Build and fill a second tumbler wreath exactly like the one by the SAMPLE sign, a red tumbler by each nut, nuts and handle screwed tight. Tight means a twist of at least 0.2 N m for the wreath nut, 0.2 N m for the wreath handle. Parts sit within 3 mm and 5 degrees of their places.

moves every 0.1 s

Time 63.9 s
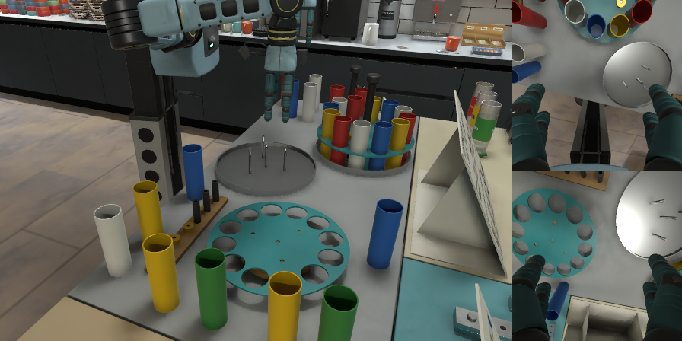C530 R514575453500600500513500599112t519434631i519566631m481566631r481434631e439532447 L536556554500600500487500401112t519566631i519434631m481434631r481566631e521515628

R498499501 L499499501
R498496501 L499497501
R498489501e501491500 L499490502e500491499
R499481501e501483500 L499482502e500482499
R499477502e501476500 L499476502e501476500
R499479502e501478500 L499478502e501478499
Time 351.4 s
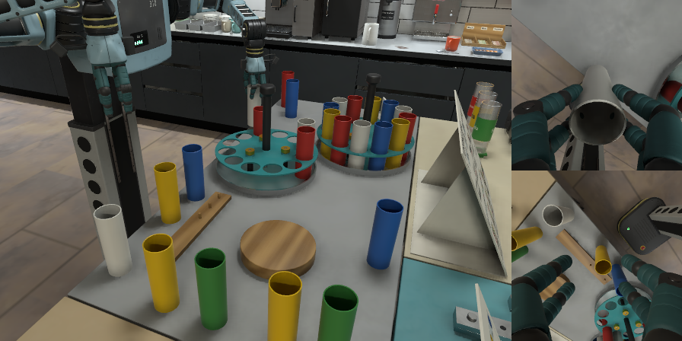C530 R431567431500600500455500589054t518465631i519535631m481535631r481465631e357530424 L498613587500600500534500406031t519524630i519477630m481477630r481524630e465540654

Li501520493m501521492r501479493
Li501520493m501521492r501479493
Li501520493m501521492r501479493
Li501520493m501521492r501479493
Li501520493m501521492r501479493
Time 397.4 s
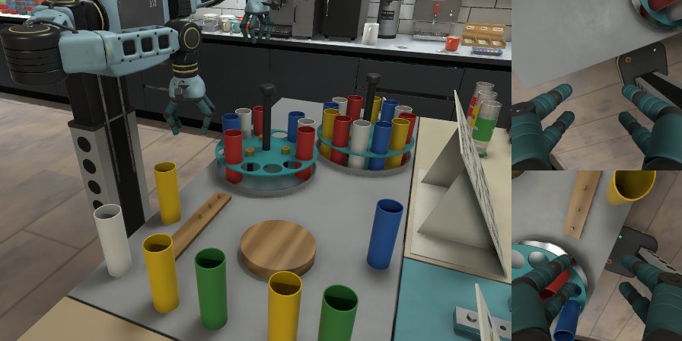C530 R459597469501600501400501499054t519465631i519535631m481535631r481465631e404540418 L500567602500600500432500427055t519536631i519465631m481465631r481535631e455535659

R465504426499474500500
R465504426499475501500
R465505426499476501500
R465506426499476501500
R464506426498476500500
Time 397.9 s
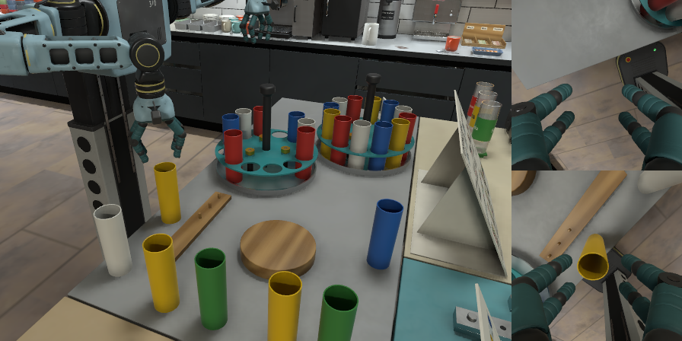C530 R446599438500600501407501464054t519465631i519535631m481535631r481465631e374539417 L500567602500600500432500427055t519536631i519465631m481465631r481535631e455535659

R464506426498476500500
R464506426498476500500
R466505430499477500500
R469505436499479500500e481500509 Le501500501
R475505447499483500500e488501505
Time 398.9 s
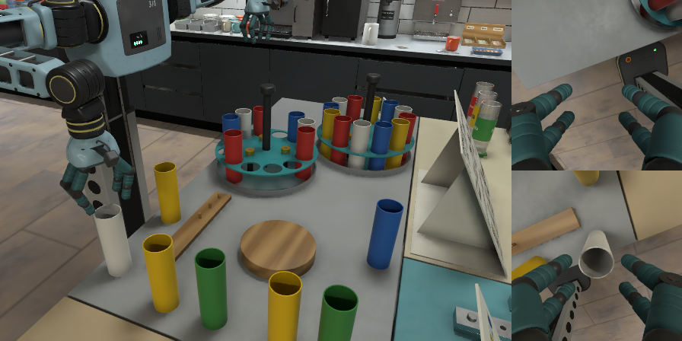C530 R429603400500600501430501429054t519465631i519535631m481535631r481465631e357537423 L500567602500600500432500427055t519536631i519465631m481465631r481535631e455535659

hold
hold
R499510501
R499519501
R499523501
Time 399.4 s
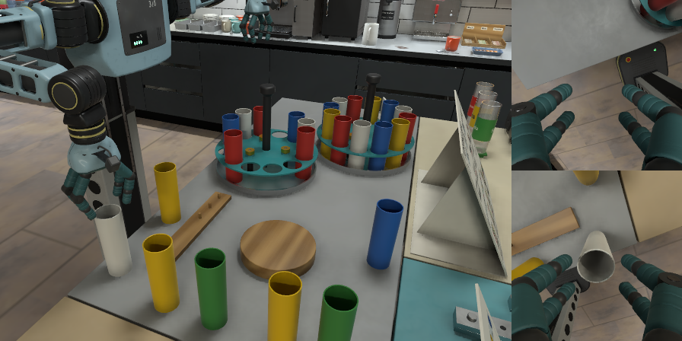C530 R429606400500600501430500428054t519465631i519535631m481535631r481465631e357537423 L500567602500600500432500427055t519536631i519465631m481465631r481535631e455535659

R499520501
R499521501
R499524501
R499524501
R499519501
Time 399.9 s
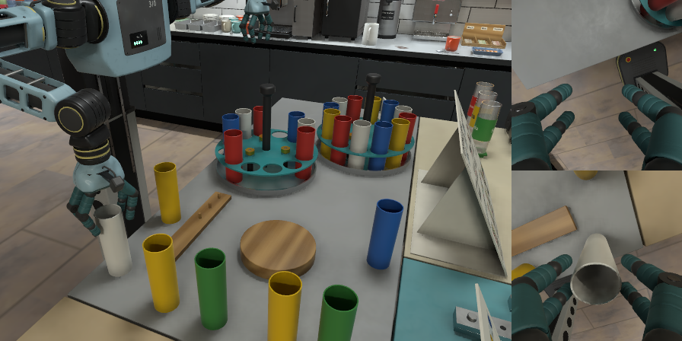C530 R429616400500600501430500428054t519465631i519535631m481535631r481465631e359538422 L500567602500600500432500427055t519536631i519465631m481465631r481535631e455535659

R499511501
hold
hold
hold
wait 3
R500499501
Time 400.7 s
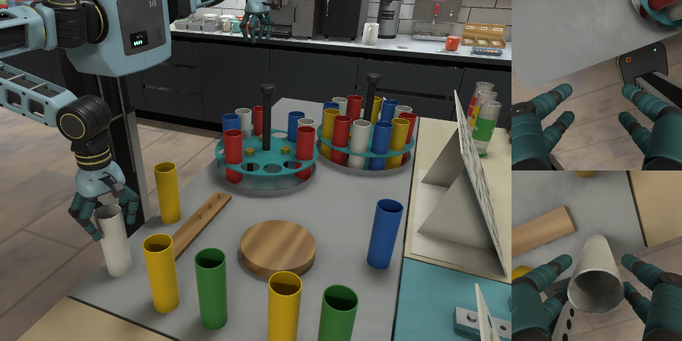C530 R429618400500600500430500428054t519465631i519535631m481535631r481465631e360538422 L500567602500600500432500427055t519536631i519465631m481465631r481535631e455535659

R500499501
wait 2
Rt500506500i500494500m500494501r500506501
Rt500504500i500498500m500498501r500502501
Rt500509498i500486497m500487498r500513498
Rt500505500i500495500m500495500r500505500
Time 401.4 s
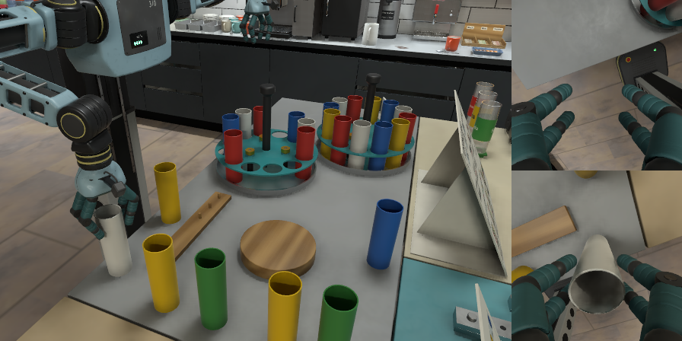C530 R429618400500600500430500428039t519472630i519527631m481528631r481473631e360538422 L500567602500600500432500427055t519536631i519465631m481465631r481535631e455535659

Rt500505500i500495500m500495500r500505500
Rt500504501i500501501m500497501r500503501
Rt500507498i500488497m500488497r500512497
Rt500512496i500478493m500479493r500520493
R500497501t499514495i500475491m500476491r500522491
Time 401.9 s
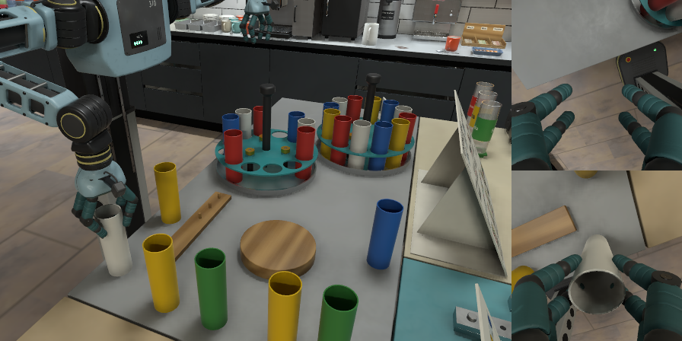C530 R429618400500600500430500428032t519477630i519524631m481524631r481477630e360538422 L500567602500600500432500427055t519536631i519465631m481465631r481535631e455535659

R501485503t499510497i500480494m500481494r500518494
R504469506t499509498i500483495m500484495r500515495
R508450511499499500500t500507498i500485495m500485495r500513496
R512435516t500508498
R516426520500498500500t500509497i500483495m500484495r500515495
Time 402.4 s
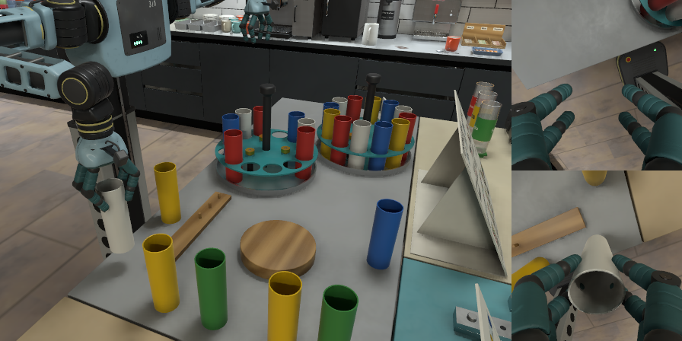C530 R431604403500600500431500428032t519476630i519524630m481523630r481477630e358537423 L500567602500600500432500427055t519536631i519465631m481465631r481535631e455535659

R518423522t499510497i500482494m500483494r500517494
R522429527501498501500i500481494m500482494r500518494
R527439533501498501500
R536457544501497501500
R545474553500496500500
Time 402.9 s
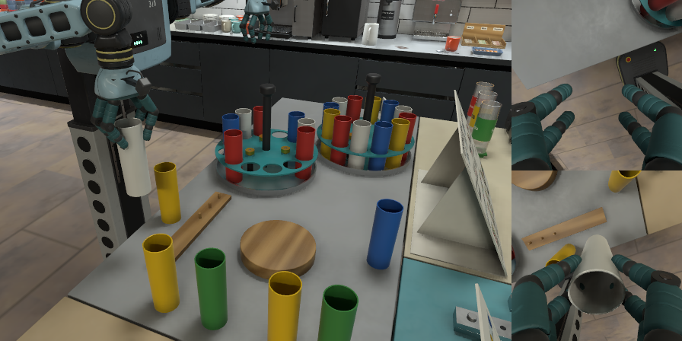C530 R443576417500600500433500426031t519476630i519524630m481523630r481477630e366536420 L500567602500600500432500427055t519536631i519465631m481465631r481535631e455535659

R551485560500496500500e557494486 Le500501500
R553491563500496500500e562492490
R553492564501497500500
R553493564
R553493564
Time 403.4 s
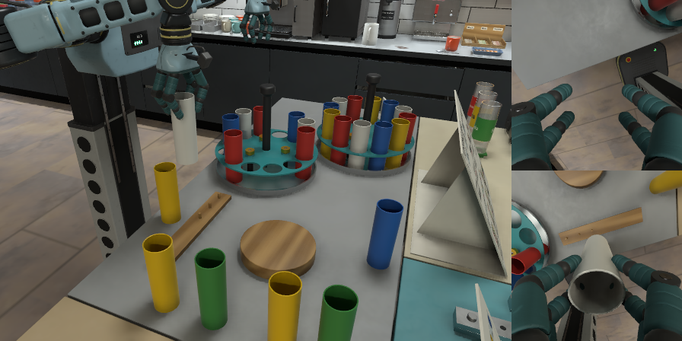C530 R462573440499600499436499423031t519476630i519524630m481523630r481477630e392534416 L500567602500600500432500427055t519536631i519465631m481465631r481535631e455536659

R553494564
R553495564501501499500e549496510 Le499495500
R554496564500502499500e572490528
R554499563500504499500
R553502562500505500500
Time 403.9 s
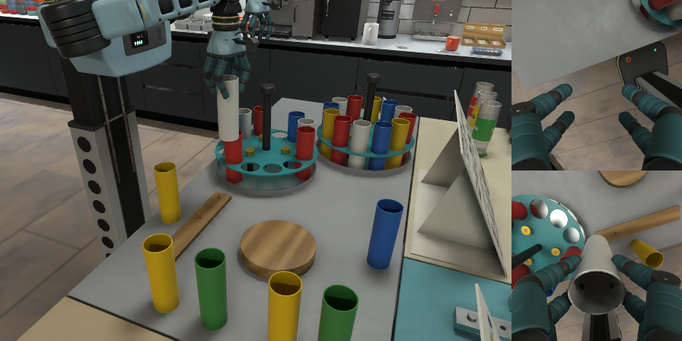C530 R486571469499600499435499424031t519476630i519524630m481523630r481477630e422530426 L500567602500600500432500427055t519536631i519465631m481465631r481535631e454534659

R544511553500505499500
R534518542500505498500
R520524525
R509529511501502498500
R501540502
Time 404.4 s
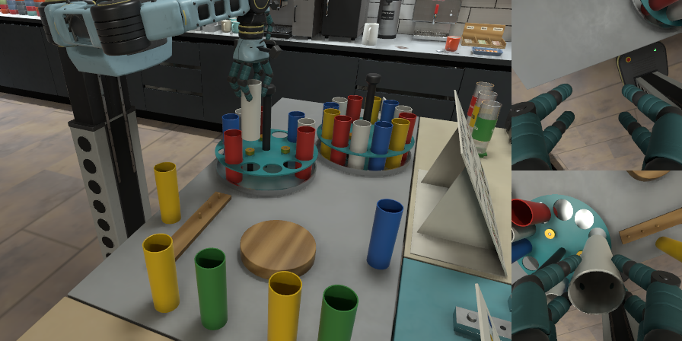C530 R498579483500600499431499428031t519476630i519524630m481523630r481477630e437532437 L501567602500600500432500427055t519536631i519465631m481465631r481535631e454534659

R499549499
R499549499
R499542500
R499530500
R498520500
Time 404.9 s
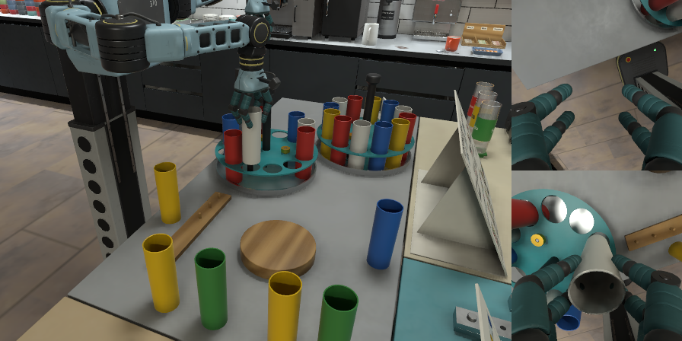C530 R498597483500600500431500428031t519476630i519524630m481523630r481477630e437540437 L501567602500600500432500427055t519536631i519465631m481465631r481535631e454534659

R498511499
hold
hold
hold
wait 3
R497499499
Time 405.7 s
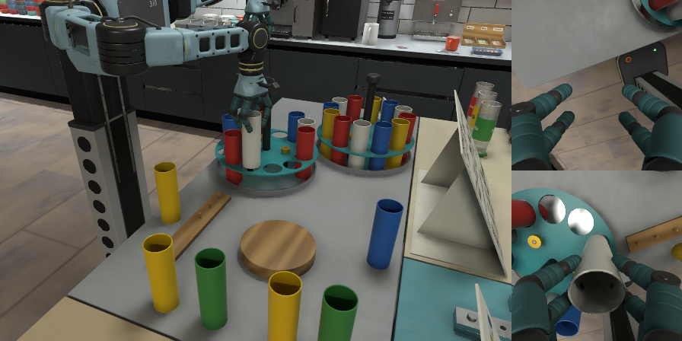C530 R498599483500600500431500428031t519476630i519524630m481523630r481477630e437541437 L500567602500600500432500427055t519536631i519465631m481465631r481535631e454534659

hold
hold
hold
R498501499
R498502498
R498506498
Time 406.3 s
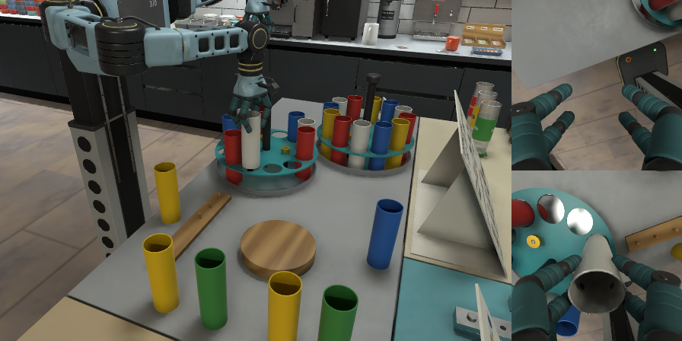C530 R497599483500600500431500428031t519476630i519524630m481523630r481477630e436541436 L500567602500600500432500427055t519536631i519465631m481465631r481535631e454534659

R498511499
R498520499
R498528500
R499534500
R499535500
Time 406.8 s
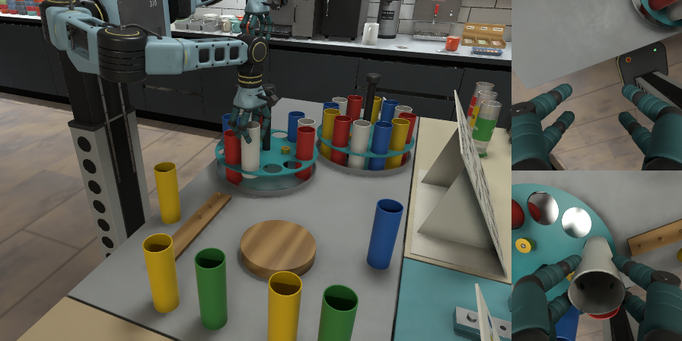C530 R497608483500600500431500428031t519476630i519524630m481523630r481477630e436545437 L500567602500600500432500427055t519536631i519465631m481465631r481535631e454534659

R499529499
R498521499
R498512499
hold
hold
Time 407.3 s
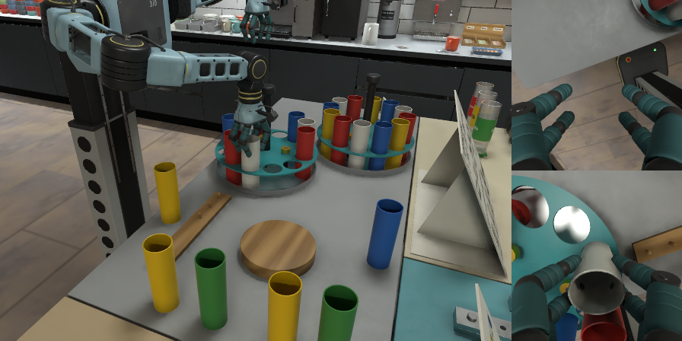C530 R497617482500600500431500428031t519476630i519524630m481523630r481477630e436549437 L500567602500600500432500427055t519536631i519465631m481465631r481535631e454534659

hold
L499499499
hold
Rt500505499i500490498m500491498r500509498
Rt500499500i500499500m500499500r500499500
Rt500498500i500502500m500502500r500498500
Rt500496500i500504500m500504500r500496500
Rt500491500i500510500m500510500r500490500
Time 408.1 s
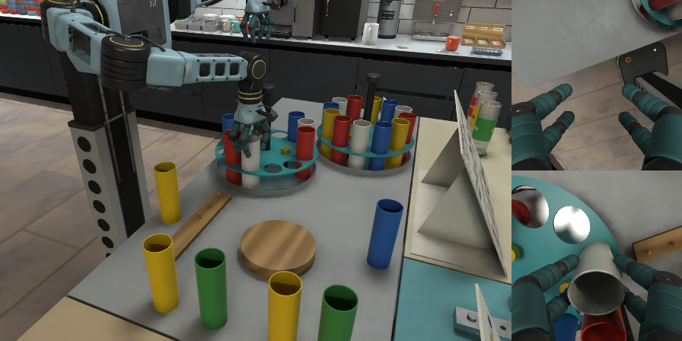C530 R497617482500600500431500428038t519473630i519527631m481527631r481473631e436549437 L500567602500600500432500427055t519536631i519465631m481465631r481535631e454534659

Rt500490500i500511500m500511500r500489500
Rt500494500i500507500m500507500r500492500
Rr500497500
R498493499
R499481499
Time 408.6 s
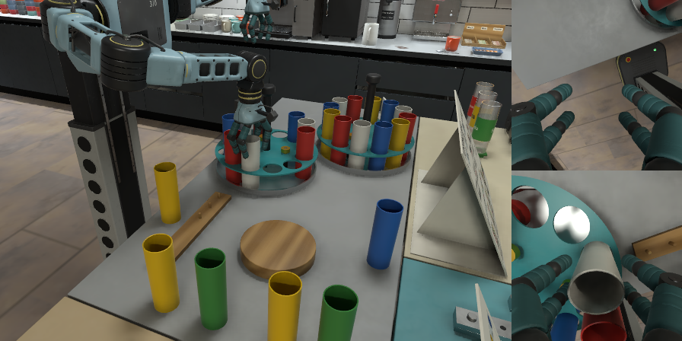C530 R497616482500600500431500428054t519465630i519535631m481535631r481465631e436549437 L500567602500600500432500427055t519536631i519465631m481465631r481535631e454534659

R499467500
R499456500
R489454493500499500500
R472459481500498501500
R455471468500497501500
